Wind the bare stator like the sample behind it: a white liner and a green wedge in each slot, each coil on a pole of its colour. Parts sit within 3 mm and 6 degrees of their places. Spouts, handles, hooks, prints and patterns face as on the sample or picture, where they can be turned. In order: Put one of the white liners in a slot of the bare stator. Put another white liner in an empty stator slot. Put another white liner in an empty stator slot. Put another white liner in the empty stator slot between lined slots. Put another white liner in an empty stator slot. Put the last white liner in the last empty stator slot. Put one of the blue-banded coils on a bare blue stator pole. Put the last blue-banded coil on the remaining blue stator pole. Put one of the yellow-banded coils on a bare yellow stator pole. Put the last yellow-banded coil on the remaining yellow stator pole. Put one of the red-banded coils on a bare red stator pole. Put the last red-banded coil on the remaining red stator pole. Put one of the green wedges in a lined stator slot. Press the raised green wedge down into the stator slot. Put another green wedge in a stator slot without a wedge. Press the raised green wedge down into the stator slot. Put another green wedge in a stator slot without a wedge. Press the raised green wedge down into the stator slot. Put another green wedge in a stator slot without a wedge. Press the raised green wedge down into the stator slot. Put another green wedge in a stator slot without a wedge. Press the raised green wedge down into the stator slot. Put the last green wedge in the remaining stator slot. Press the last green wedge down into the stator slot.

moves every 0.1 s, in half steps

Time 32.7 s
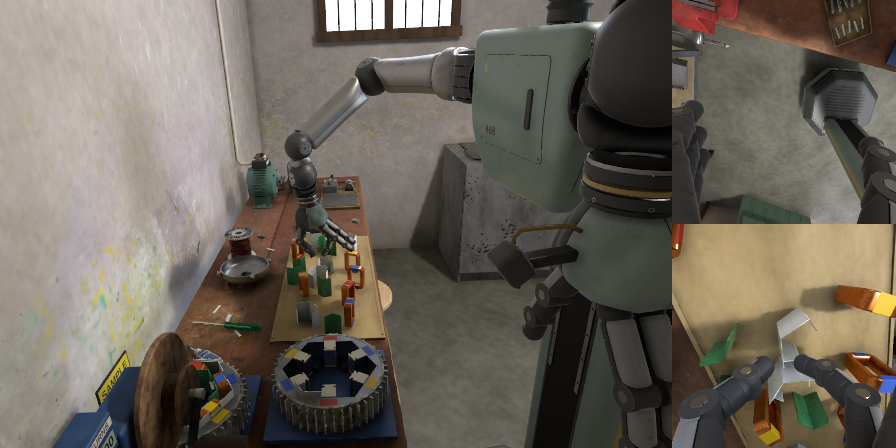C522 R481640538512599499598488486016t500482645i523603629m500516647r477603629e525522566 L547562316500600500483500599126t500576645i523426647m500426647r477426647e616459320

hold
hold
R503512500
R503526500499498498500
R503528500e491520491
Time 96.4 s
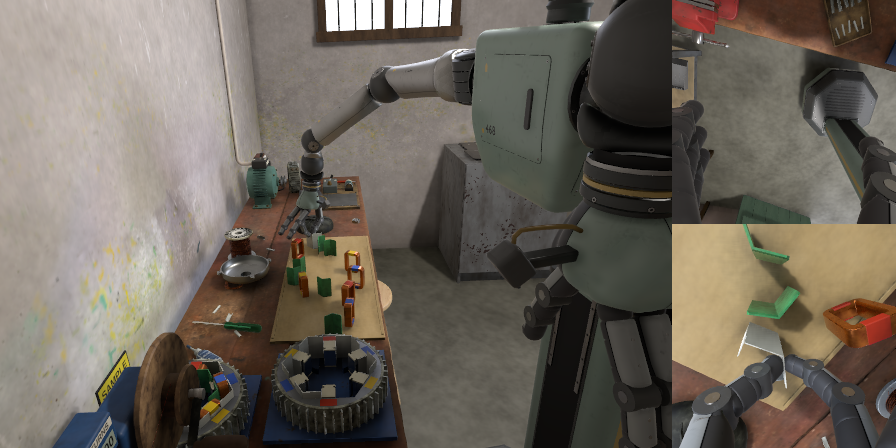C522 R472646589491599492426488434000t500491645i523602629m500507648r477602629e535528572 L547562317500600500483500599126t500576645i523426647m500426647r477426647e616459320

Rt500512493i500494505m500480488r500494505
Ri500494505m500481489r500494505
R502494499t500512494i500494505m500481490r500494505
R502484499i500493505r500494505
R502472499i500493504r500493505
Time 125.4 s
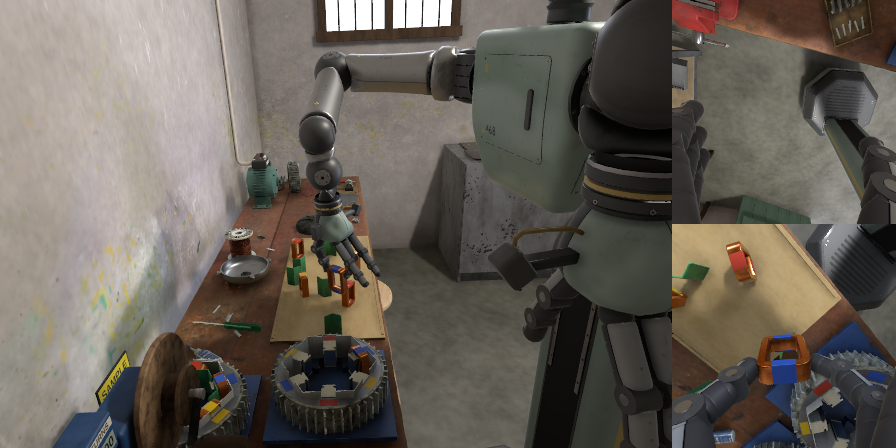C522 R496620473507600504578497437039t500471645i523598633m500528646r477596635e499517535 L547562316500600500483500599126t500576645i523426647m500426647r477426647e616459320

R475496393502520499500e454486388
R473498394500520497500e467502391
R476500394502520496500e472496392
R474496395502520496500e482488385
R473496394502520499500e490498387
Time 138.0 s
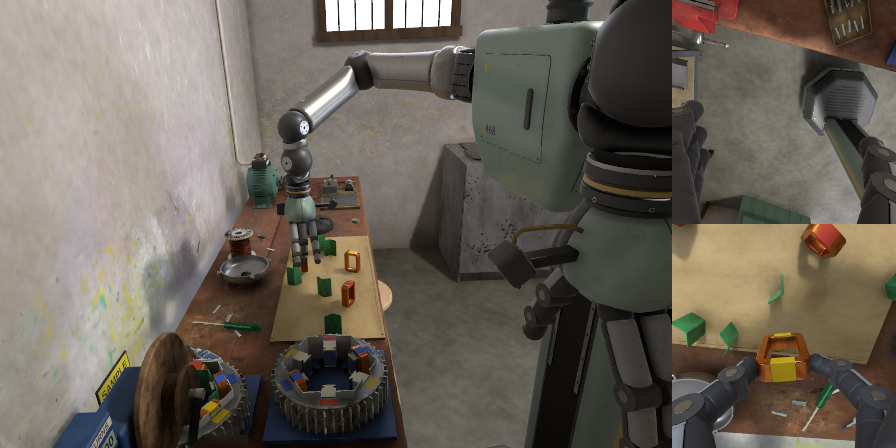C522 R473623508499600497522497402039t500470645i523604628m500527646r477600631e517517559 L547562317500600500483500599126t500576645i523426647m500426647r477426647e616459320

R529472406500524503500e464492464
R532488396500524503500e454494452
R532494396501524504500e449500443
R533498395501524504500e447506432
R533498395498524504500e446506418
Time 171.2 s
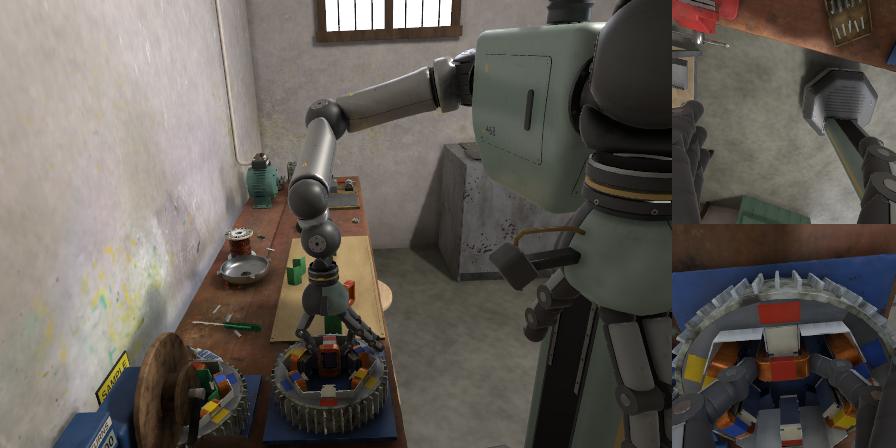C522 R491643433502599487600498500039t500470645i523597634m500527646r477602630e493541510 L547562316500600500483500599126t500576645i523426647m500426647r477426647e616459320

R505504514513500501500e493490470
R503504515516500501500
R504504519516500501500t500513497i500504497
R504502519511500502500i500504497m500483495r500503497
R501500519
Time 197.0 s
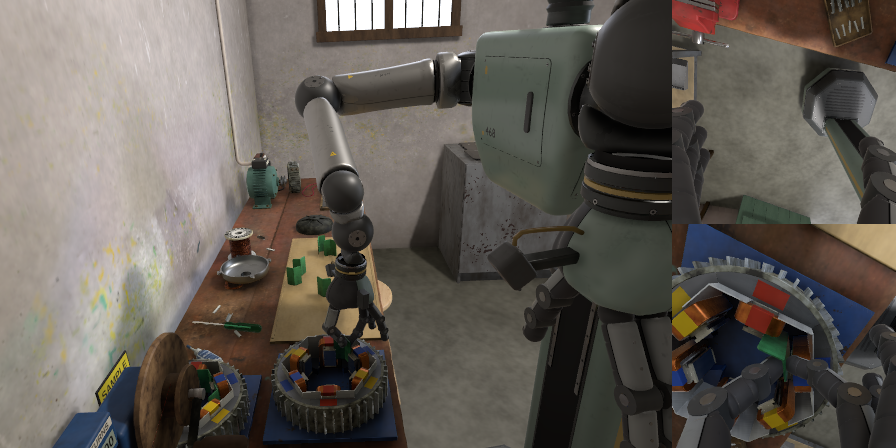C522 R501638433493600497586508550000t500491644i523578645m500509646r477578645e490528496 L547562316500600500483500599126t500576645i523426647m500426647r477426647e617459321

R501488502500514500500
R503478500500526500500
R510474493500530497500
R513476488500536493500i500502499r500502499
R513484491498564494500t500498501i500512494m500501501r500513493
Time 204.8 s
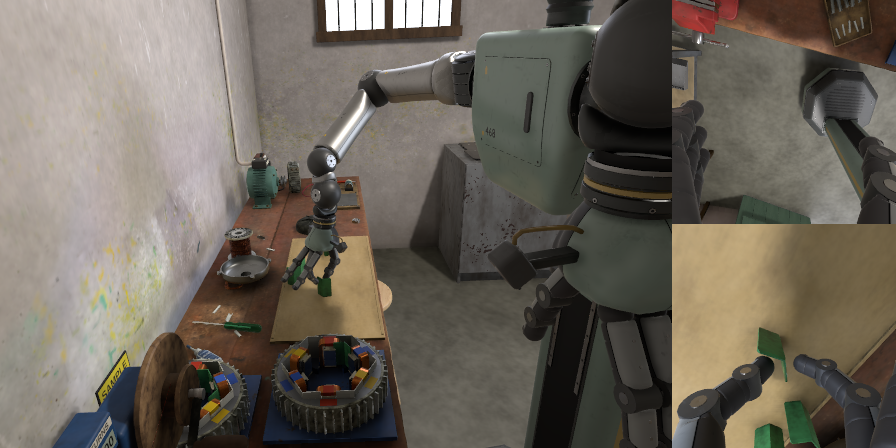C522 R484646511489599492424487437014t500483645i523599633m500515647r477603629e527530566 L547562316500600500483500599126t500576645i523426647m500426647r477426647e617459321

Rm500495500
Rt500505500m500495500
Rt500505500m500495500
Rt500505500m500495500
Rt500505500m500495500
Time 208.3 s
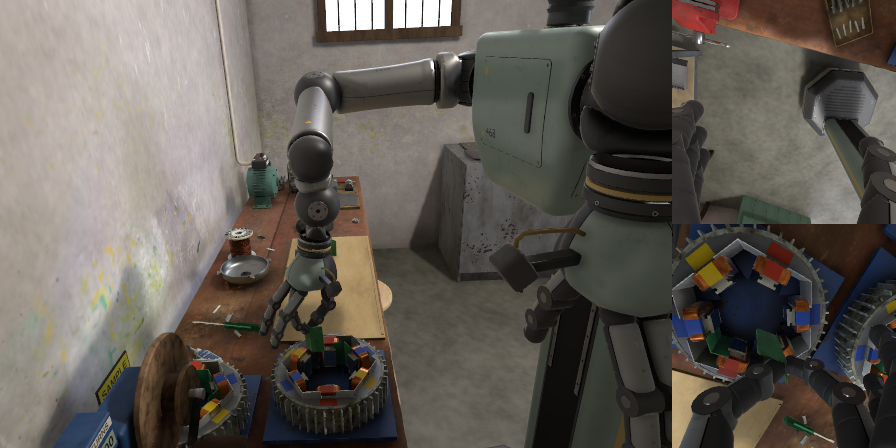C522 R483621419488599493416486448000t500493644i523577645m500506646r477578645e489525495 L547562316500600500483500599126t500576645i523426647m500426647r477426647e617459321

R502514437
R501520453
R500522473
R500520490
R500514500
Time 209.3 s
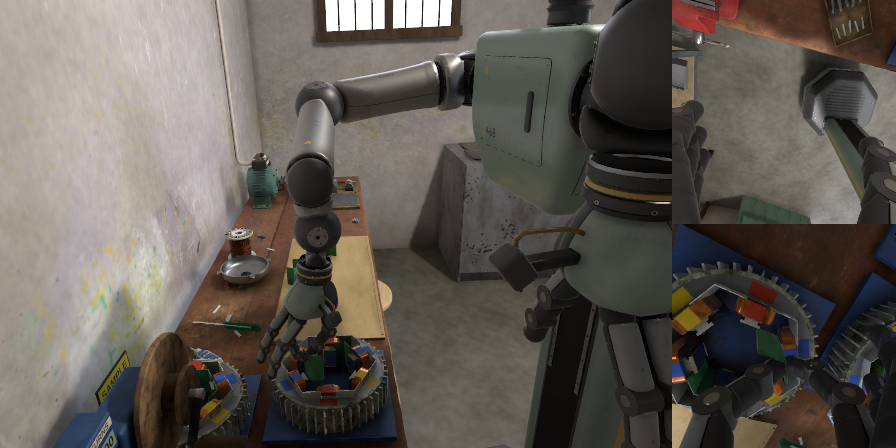C522 R483627409487599493415486450000t500493644i523577645m500506646r477578645e491530483 L547562316500600500483500599126t500576645i523426647m500426647r477426647e617459321

R503508500
R501512502
R501512502
R501510502
R501508502m500455460
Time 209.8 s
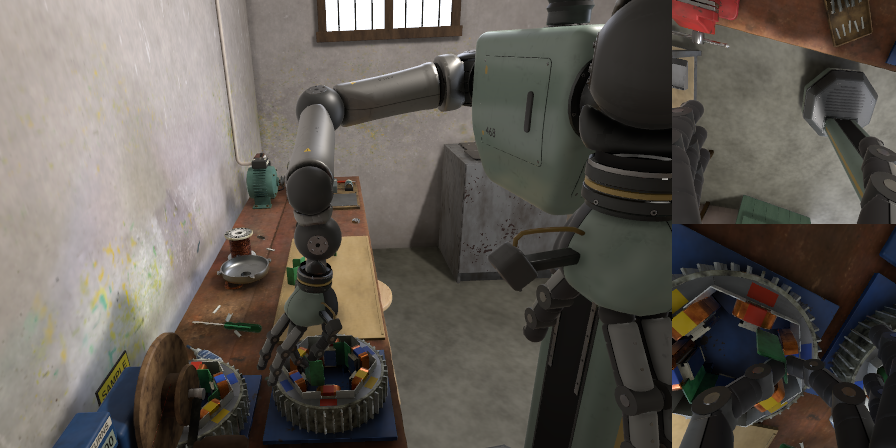C522 R483630409487599493415486450000t500493644i523577645m500506646r477578645e491532482 L547562316500600500483500599126t500576645i523426647m500426647r477426647e617459321

R502508503
R502508503
R502506503
R503508505
hold
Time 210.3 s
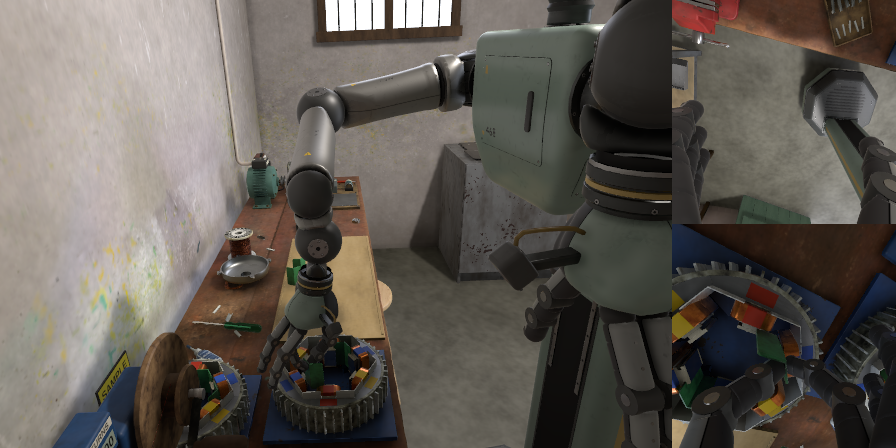C522 R483632409487599493415485450000t500493643i523577645m500506646r477578645e491533482 L547562316500600500483500599126t500576645i523426647m500426647r477426647e617459321

hold
hold
R505510504506500488500
R505516504514500478500
R505520504516500474500
R507522503515500472500e514502444
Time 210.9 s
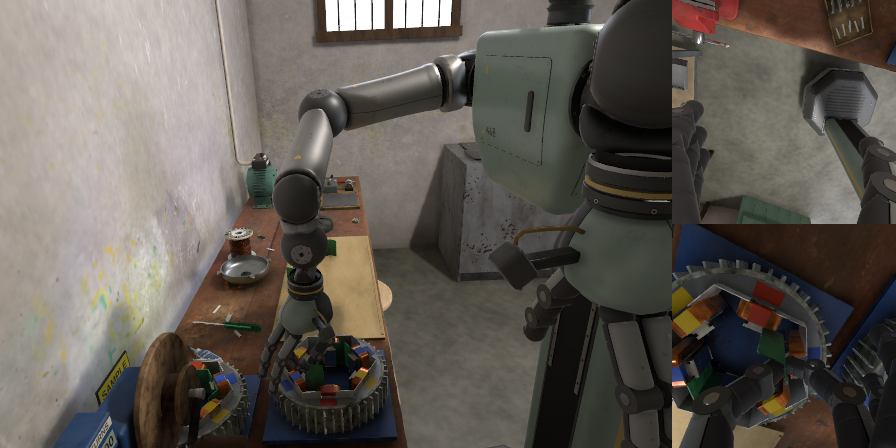C522 R483633409497600499414496449000t500493643i523577645m500506646r477578645e493533476 L547562316500600500483500599126t500576645i523426647m500426647r477426647e616459321

R507518503509500481500t500528482m500455462
Rt500530480m500456464
R503512505
hold
R502514503
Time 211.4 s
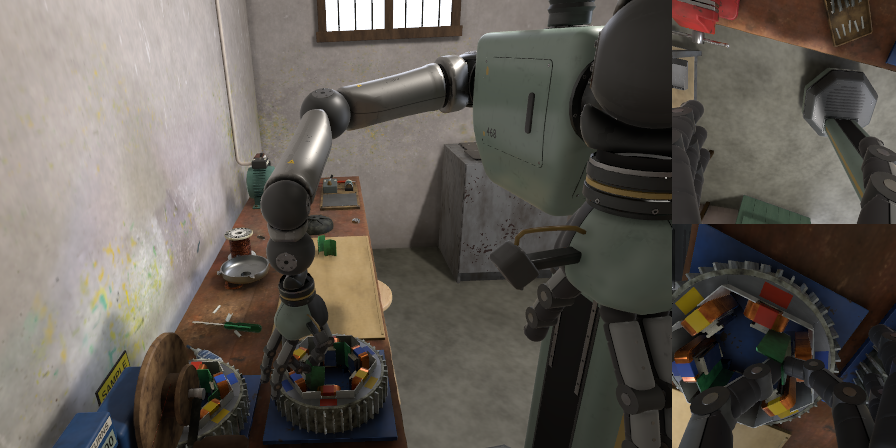C522 R483634409506600504414507449000t500492644i523577645m500505645r477578645e493532472 L547562316500600500483500599126t500576645i523426647m500426647r477426647e617459321

R500520503502500499500
R498528504
R500536503
R502538503
R502530503
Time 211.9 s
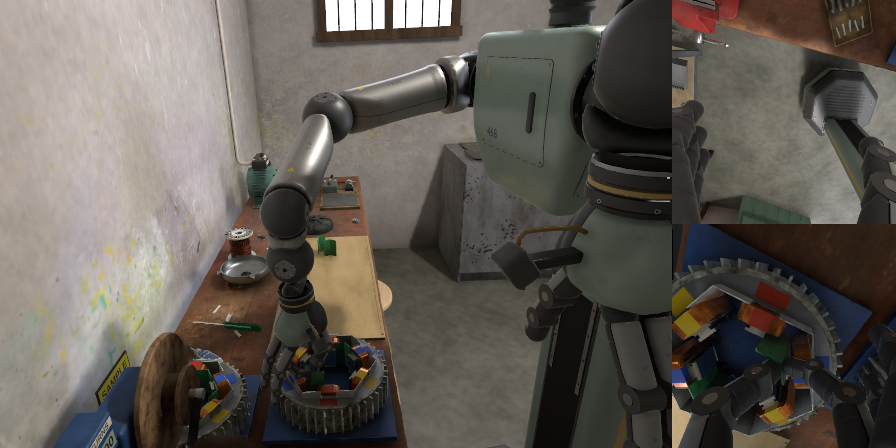C522 R483637409506600504414508449000t500492644i523577645m500505645r477578645e494535470 L547562316500600500483500599126t500576645i523426647m500426647r477426647e616459321

hold
hold
R502514503
R502512503t500524486m500465476
R502504503t500509496m500486494
R501498502t500499500m500499500
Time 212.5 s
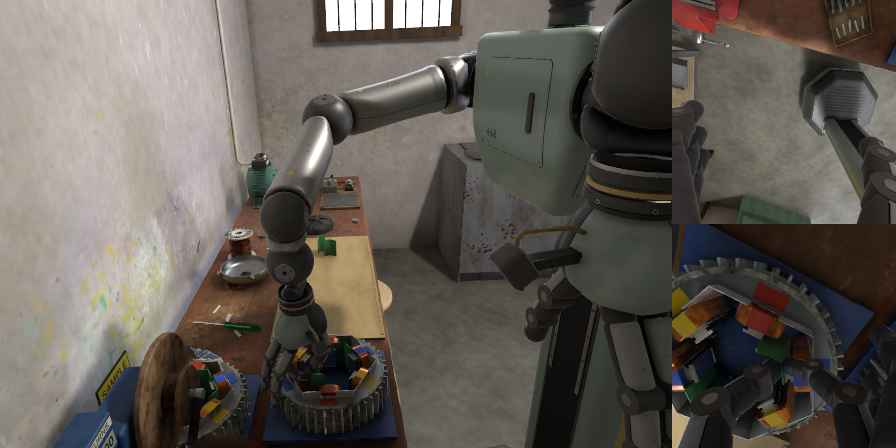C522 R482638409506600504414508449000t500492644i523577645m500505645r477578645e494535470 L547562316500600500483500599126t500576645i523426647m500426647r477426647e616460321

R501496502m500501500
Rt500500499
Rt500500499
R504496502500498500500t500499500i500505498m500502500r500504498
R503486500500486500500t500499500e501478492
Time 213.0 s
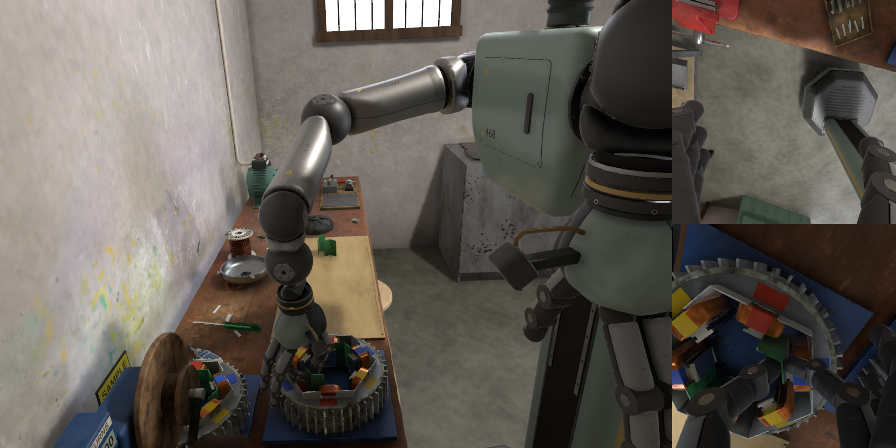C522 R482638409507600505414508449001t500489644i523578644m500508646r477578645e494535470 L547562316500600500483500599126t500576645i523426647m500426647r477426647e617459321

R503476500498474501500r500504498e496462488
R509474491497470502500i500504498r500505498e500460493
R514476482493464505500i500511494m500501500r500511494
R510484486495436503500t500499501i500516490m500502501r500515490
R505494497498408501500i500515490r500513491
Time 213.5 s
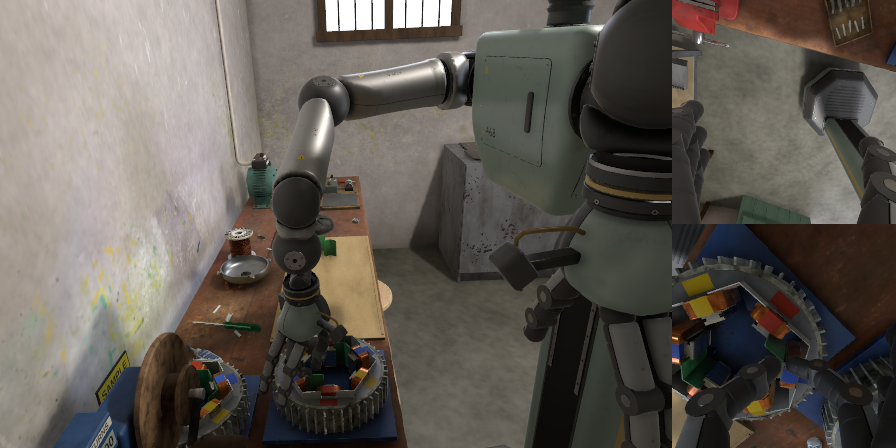C522 R484632406503600503439504421003t500488644i523590638m500510646r477590638e494525468 L547562316500600500483500599126t500576645i523426647m500426647r477426647e617459321

R503498500500394500500i500510493r500511492
R501498502500392500500t500499500i500507495m500501500r500507495
R501500502500394500500r500504497
R502500503500400500500i500502498
R502504503500436500500r500501499
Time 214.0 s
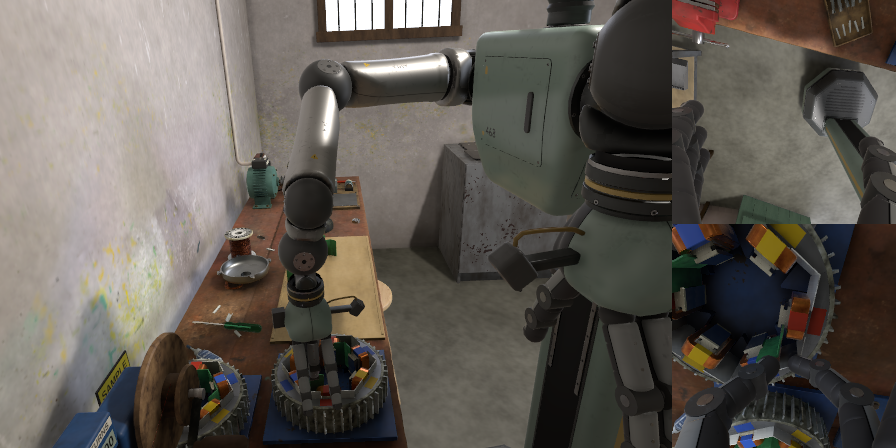C522 R484632406499600504533504406006t500487645i523602630m500511646r477602630e495518465 L547562316500600500483500599126t500576645i523426647m500426647r477426647e617459321

R501510504500478500500i500501499
R499514506i500503497
R499516508
R499524508
R499532506e503518490
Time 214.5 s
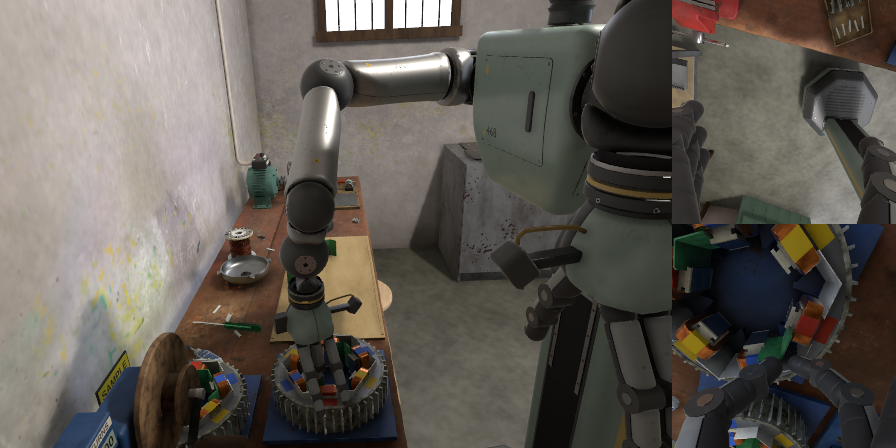C522 R484634407498600504542505409003t500490643i523600631m500511646r477601630e495519464 L547562316500600500483500599126t500576645i523426647m500426647r477426647e616459321

R499542506t500496503e503524490
R499544506t500495504r500502498e499538498
R501536504t500494504e500534503
Rt500492505e500524503
Rt500490506
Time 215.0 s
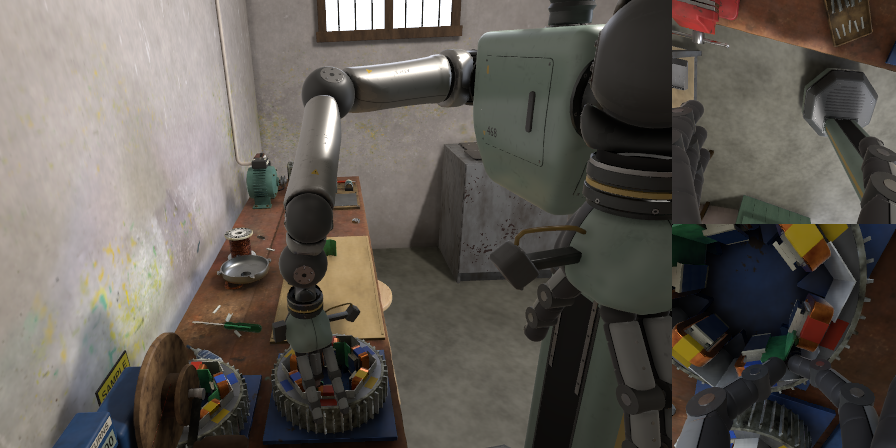C522 R483639408498600504542505409001t500492642i523600631m500511646r477601631e495522464 L547562316500600500483500599126t500576645i523426647m500426647r477426647e616459320

Rt500489506
R505520504t500485506m500503500
R504512502t500483506
R502502503t500482506
R501498504t500483506
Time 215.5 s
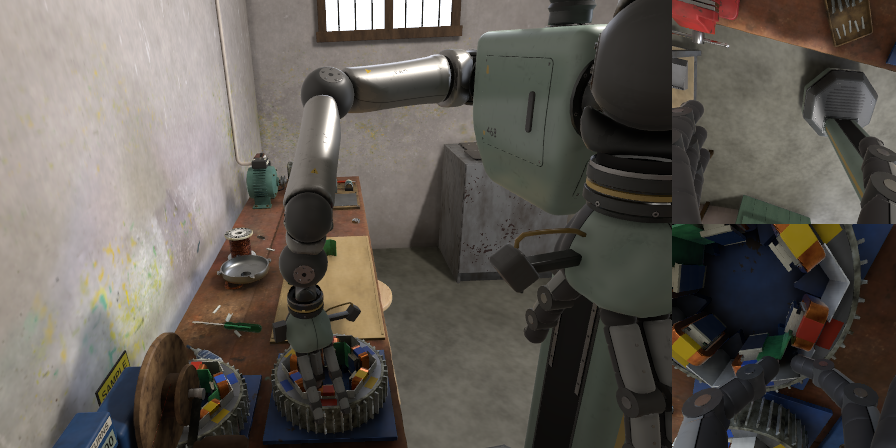C522 R483638407498600504542504409011t500484645i523600631m500514646r477601631e495522464 L547562316500600500483500599126t500576645i523426647m500426647r477426647e616459320

R499492506t500485505
R502484506
R502472506t500501500
R503464518500508500500t500508497
R502460533500516500500t500510496
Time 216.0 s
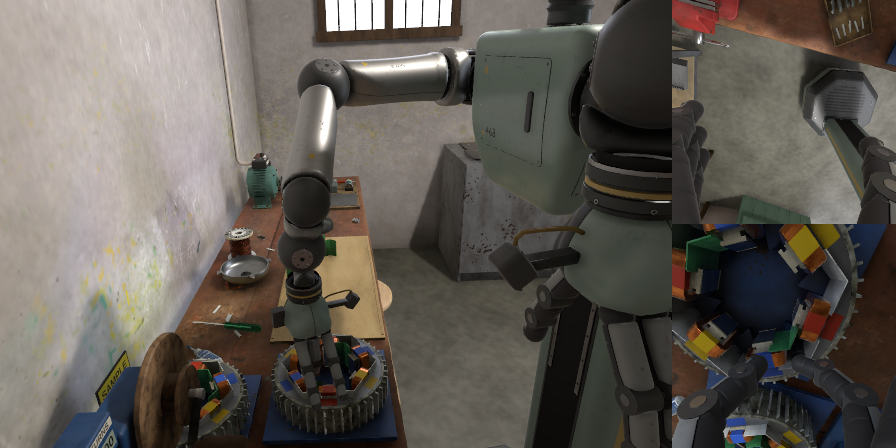C522 R483633409498600504540504408020t500476648i523600631m500514646r477601631e494518467 L547562316500600500483500599126t500576645i523426647m500426647r477426647e617459321

R502468550497524500500t500508497
R499480567497532500500e483482569
R500490576499536498500
R501494578499538498500
R503496576497538500500
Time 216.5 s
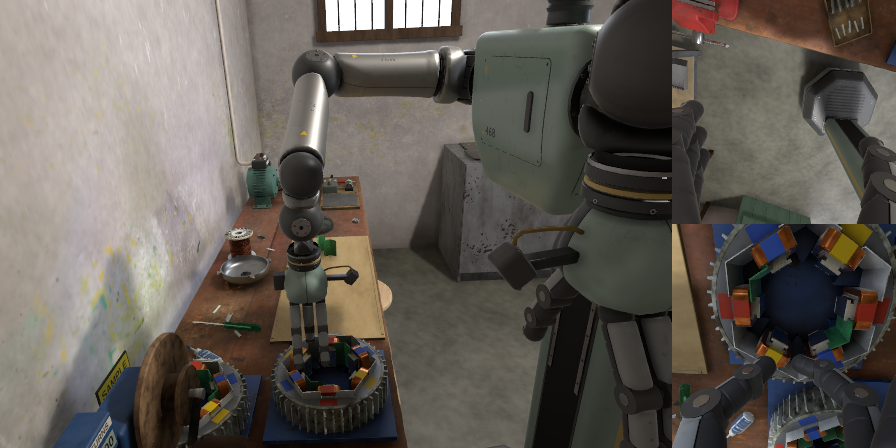C522 R483628426500600502511502401012t500484645i523600631m500514646r477601631e490515486 L547562316500600500483500599126t500576645i523426647m500426647r477426647e617459321

R502500575497536500500
R500500576497538500500
R501500578498538501500e503498574
R503500579498538501500
R503500576497538500500
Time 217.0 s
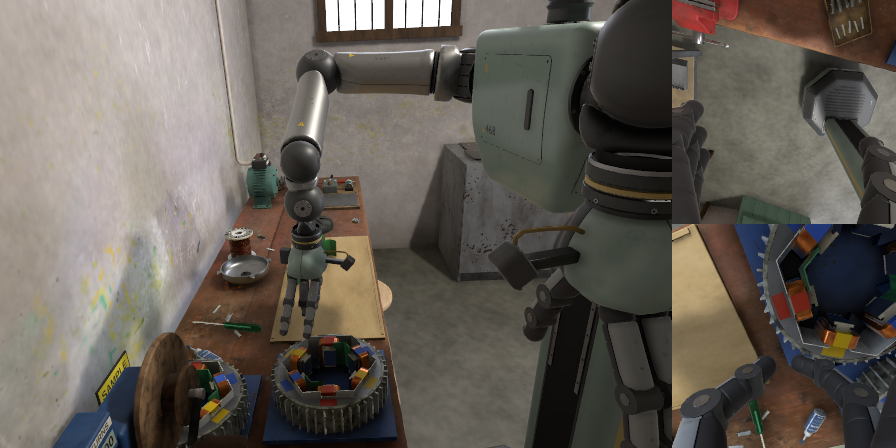C522 R483628448500600500472500404012t500484645i523600631m500514646r477601631e490515508 L547562316500600500483500599126t500576645i523426647m500426647r477426647e616459320

R501500578497538500500
R501498578498538501500
R501498578498538501500
R501500578498538501500e526496567
R501500578498536501500
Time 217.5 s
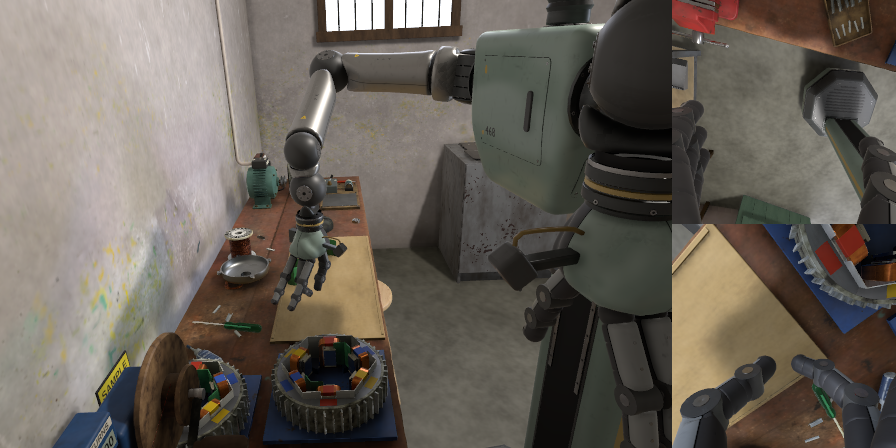C522 R482628469499600498439498420012t500484645i523600631m500514646r477601631e496516530 L547562316500600500483500599126t500576645i523426647m500426647r477426647e617459320

R502498575498536501500
R501498578498538501500
R500500576498538501500
R503500576500538500500
R503500576501538502500e542500556
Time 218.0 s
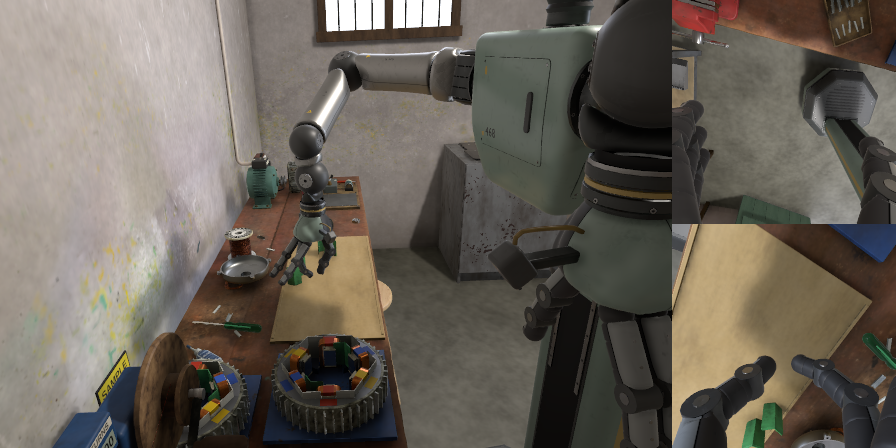C522 R482628490497600498415496447012t500484645i523600631m500514646r477601631e507517548 L547562316500600500483500599126t500576645i523426647m500426647r477426647e617459321

R502500575500538503500e543502550
R501498573500536503500e550510553 Le496502498
R502498575500536503500e552518552
R503500576500538503500e554512548
R503500576500538503500e549508541
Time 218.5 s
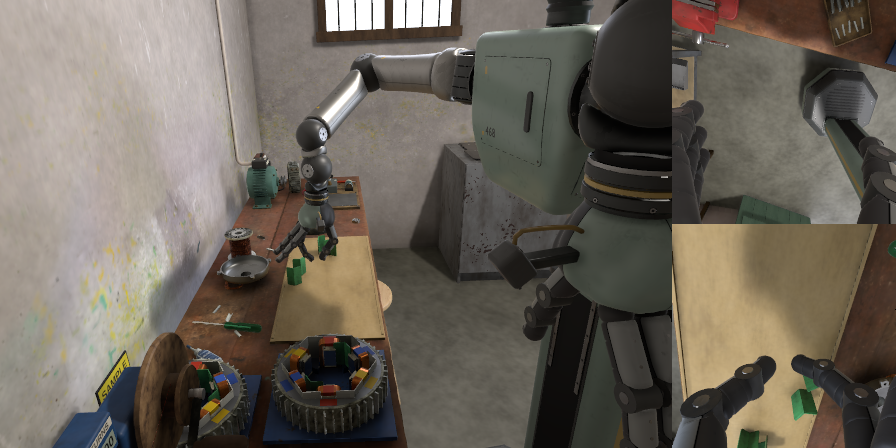C522 R482628510494600498402494480012t500484645i523600631m500514646r477601631e522519563 L547562316500600500483500599126t500576645i523426647m500426647r477426647e617459320

R499498574500538503500
R501498573501538502500
R502498575501538502500
R503498574500536503500
R503500576500538503500
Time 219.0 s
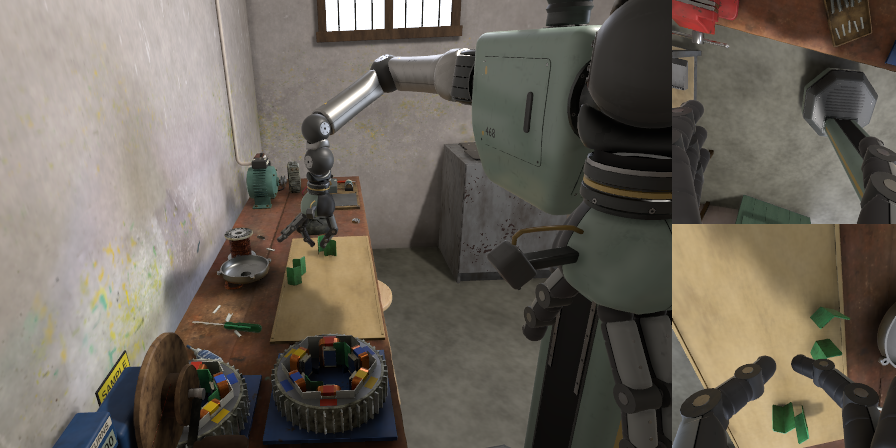C522 R482627529492600500401492512012t500484645i523600631m500514646r477601631e536521573 L547562316500600500483500599126t500576645i523426647m500426647r477426647e617460320

R502500575501538502500
R501498573501538502500
R501498573501538502500
R502500575502538503500
R502500575502538503500
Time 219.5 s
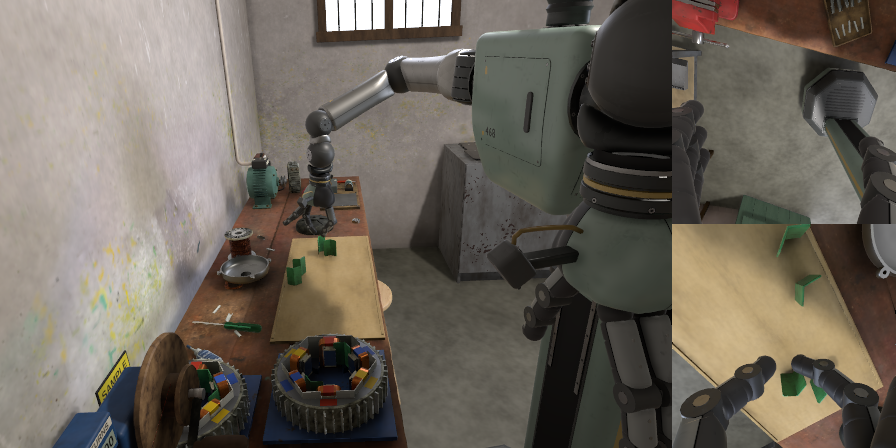C522 R482628551491600505414490550012t500484645i523600631m500514646r477601631e546522577 L547562316500600500483500599126t500576645i523426647m500426647r477426647e616460320

R502498575501538502500
R503498574501538502500
R502500572502538503500
R501506570504536502500
R502512568503536500500
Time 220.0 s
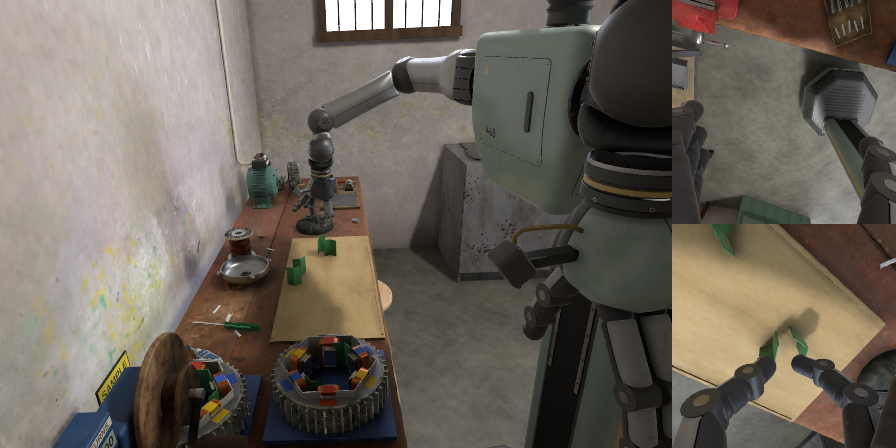C522 R482629572493599509437488577012t500484645i523600631m500514646r477601631e551523579 L547562316500600500483500599126t500576645i523426647m500426647r477426647e616460320

R500520559501532502500
R501526546501526502500
R502532530503518500500
R502534516503512500500
R502530506
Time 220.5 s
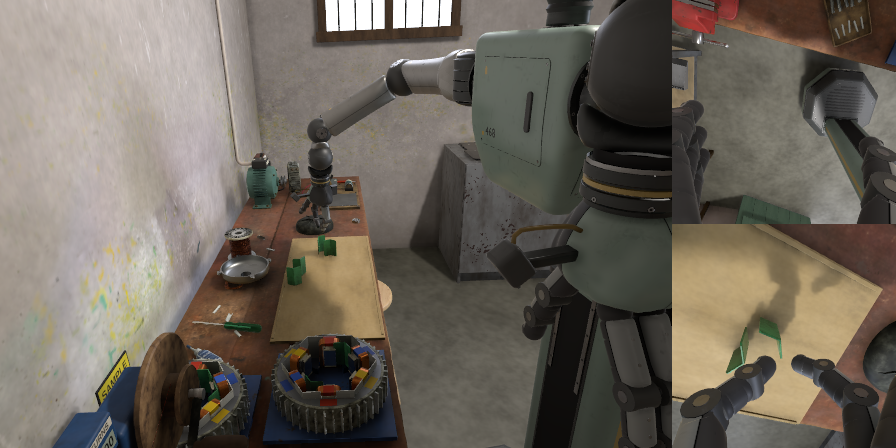C522 R481638581494599511453487587012t500484645i523600631m500514646r477601631e548524578 L547562317500600500483500599126t500576645i523426647m500426647r477426647e616460320

R503520500
R502510499
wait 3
R502496499
hold
R502496499
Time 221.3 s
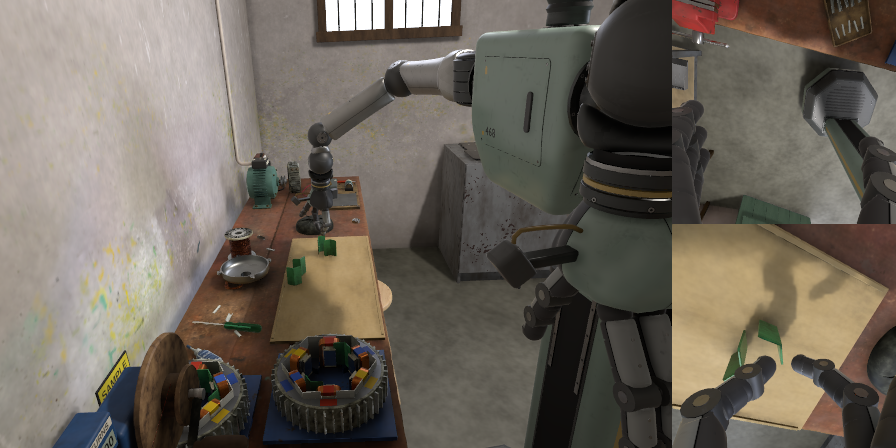C522 R481640581494599512453487587012t500484645i523600631m500514646r477601631e546525577 L547562316500600500483500599126t500576645i523426647m500426647r477426647e616460320

R503496498
hold
hold
hold
R500506500498502501500
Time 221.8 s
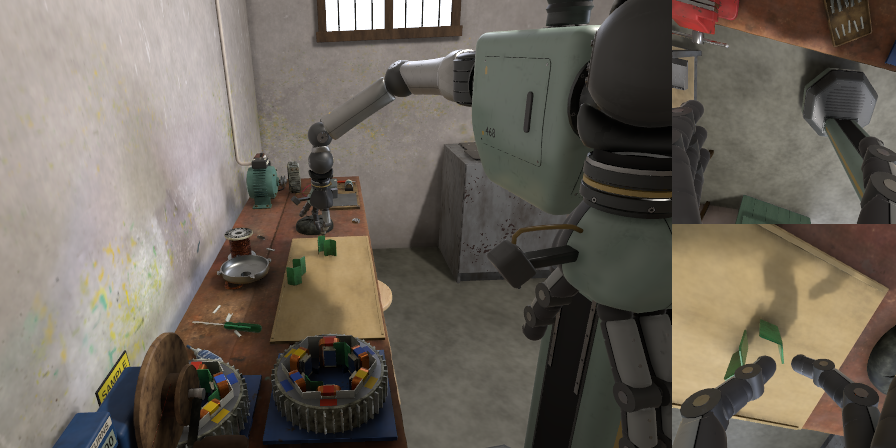C522 R481640581494599511453487587012t500484645i523600631m500514646r477601631e547525577 L547562316500600500483500599126t500576645i523426647m500426647r477426647e616460320

R500514500498506501500
R500520500
R500524500
R501520502500502500500
R503510500
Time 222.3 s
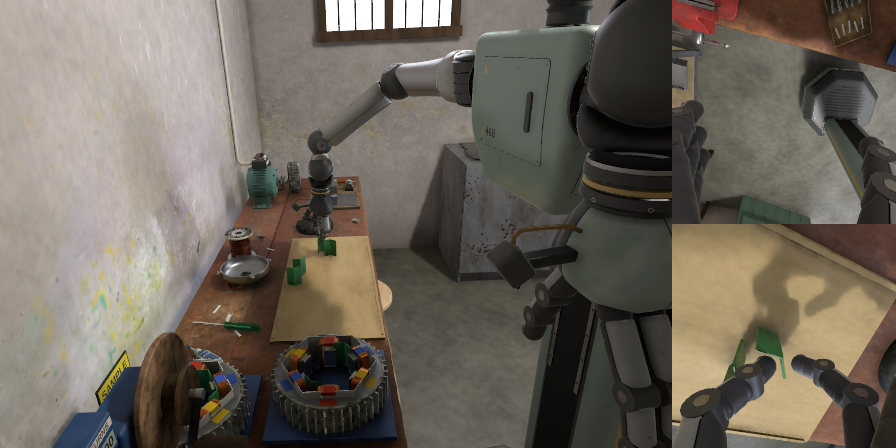C522 R481645582494599511456488589012t500484645i523600631m500514646r477601631e543527576 L547562317500600500483500599126t500576645i523426647m500426647r477426647e616460320

R503504498
hold
R502498499
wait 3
Rt500504500i500502498m500497500r500502498
Rt500505500m500495500
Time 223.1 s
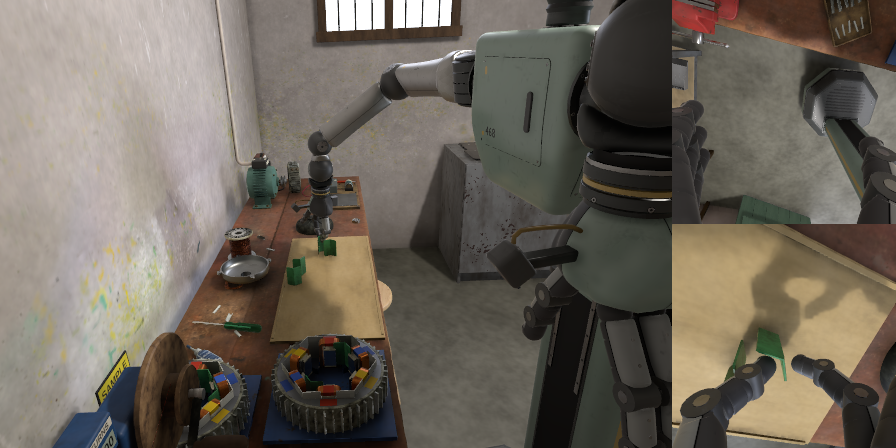C522 R481646581494599511456488589012t500484645i523600631m500514646r477601631e543527576 L547562317500600500483500599126t500576645i523426647m500426647r477426647e616460320

Rt500505500
Rt500505500m500495500r500502498
Rt500505500m500495500
Rt500505500m500495500
Rt500506497m500491496r500502498
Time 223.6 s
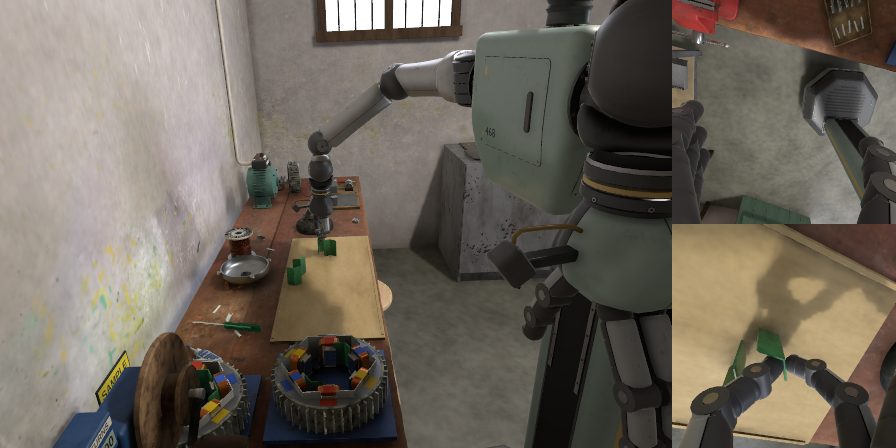C522 R481646581494599511456488589000t500491645i523600632m500508647r477600631e543527576 L547562316500600500483500599126t500576645i523426647m500426647r477426647e616460320

Rt500518490i500500499m500473483r500499500
Rt500528481i500497502m500459468r500496503
Rt500530478i500494504m500457463r500494504
Rt500530479i500495504m500457464r500495504
Rt500529480i500497502r500497502
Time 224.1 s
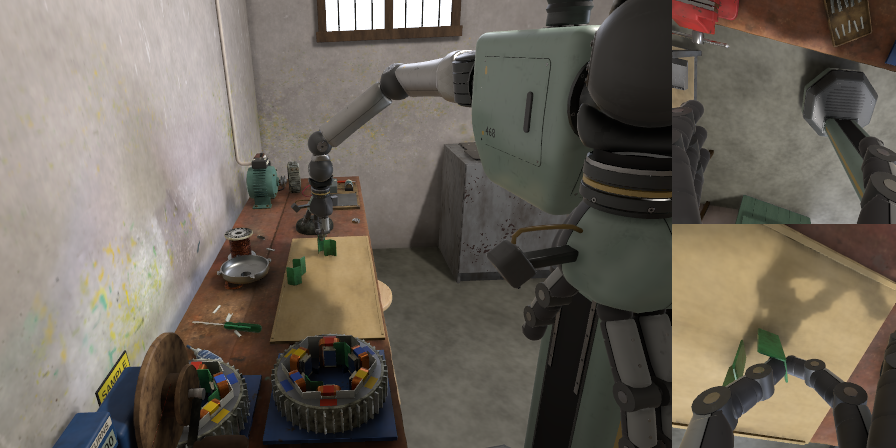C522 R481646581494599511456488589000t500494643i523591639m500506646r477591639e543527576 L547562317500600500483500599126t500576645i523426647m500426647r477426647e616460320

Ri500499501m500456464r500499501
hold
Ri500498501r500498501
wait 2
R503490500i500497502r500497502
R503478500i500496502r500496502
R502462499
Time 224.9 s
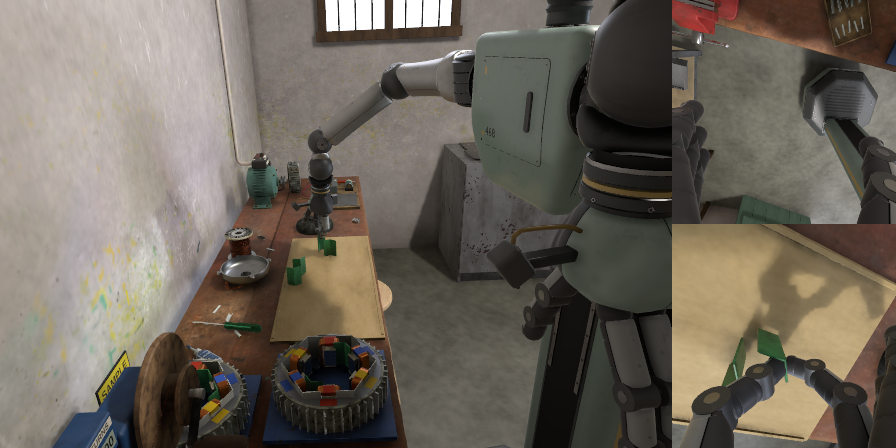C522 R481644582494599511456488589000t500494643i523586642m500506646r477586642e544526576 L547562317500600500483500599126t500576645i523426647m500426647r477426647e616460320

R503448498
R502432496500498500500i500497501m500456463r500497501
R503422490500494500500
R503426470500482500500i500496502r500496502
R507440448502470499500i500496502r500496502
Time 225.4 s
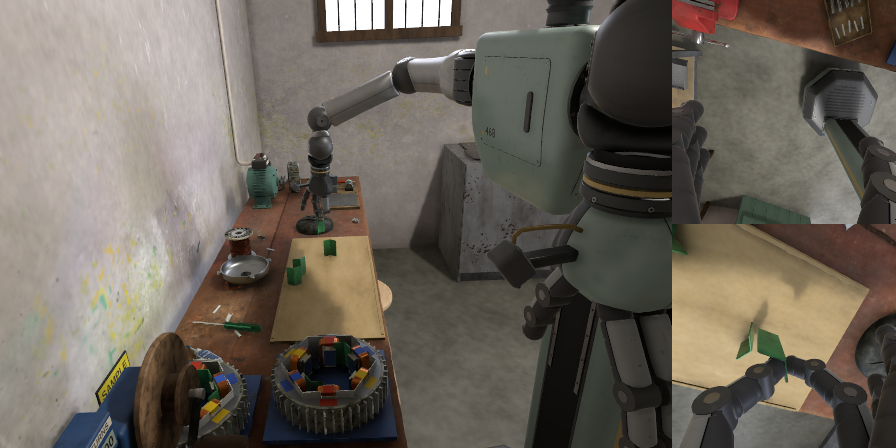C522 R481626579493599511450487586000t500494643i523581644m500506646r477581644e552523579 L547562317500600500483500599126t500576645i523426647m500426647r477426647e616460320

R509458430502462499500
R509476420500460500500
R509488413500460500500
R510496411500462500500
R510498411500462500500
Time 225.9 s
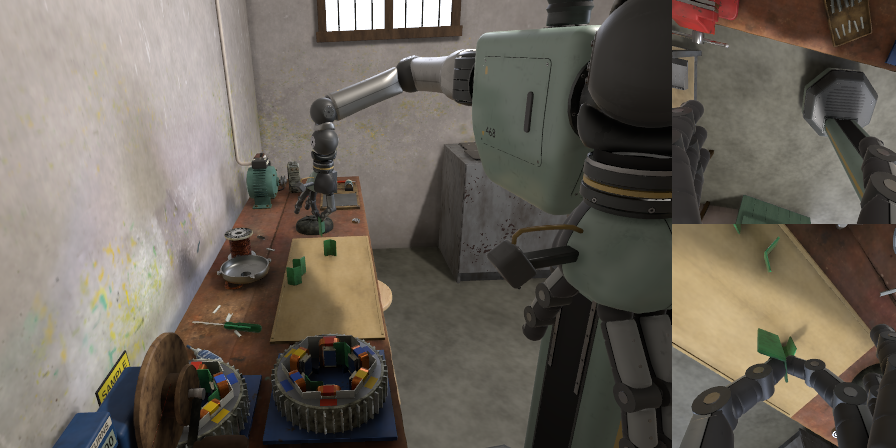C522 R483620559490599509425486565000t500494643i523578645m500506646r477578645e553522580 L547562316500600500483500599126t500576645i523426647m500426647r477426647e616459320

R509498413500462500500
R509498413498460501500
R510500414498462501500
R509500410499462498500
R509498413500462500500e450496482
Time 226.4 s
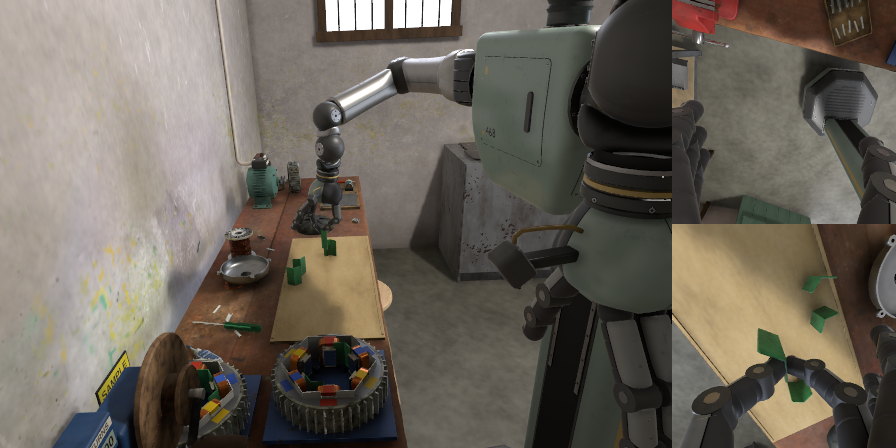C522 R486620533487599504406486530000t500494643i523578645m500506646r477578645e545523577 L547562316500600500483500599126t500576645i523426647m500426647r477426647e616460320

R509498413498460501500e452492478
R509498413498460501500
R512498413500462500500
R510498414500462500500
R509500413499462498500
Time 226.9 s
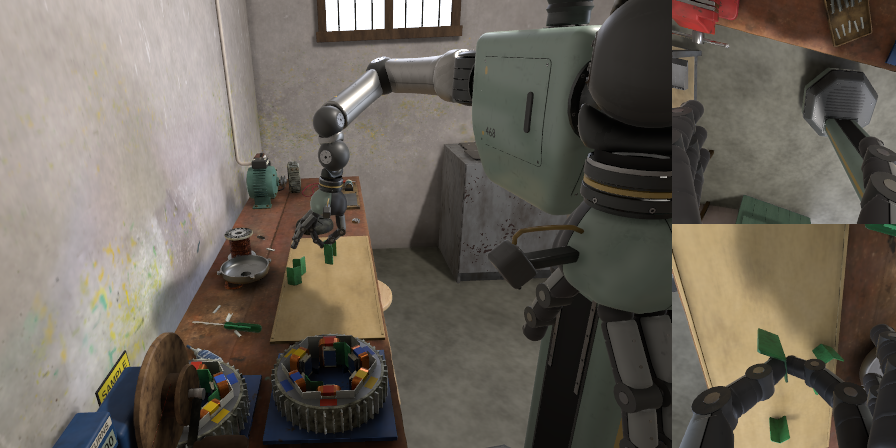C522 R488620511486599499401486497000t500494643i523578645m500506646r477578645e530522570 L547562316500600500483500599126t500576645i523426647m500426647r477426647e616460320

R508500415499462498500
R509498413498460501500
R509498413498460501500e440496450
R509498413498462501500
R508498415498462501500
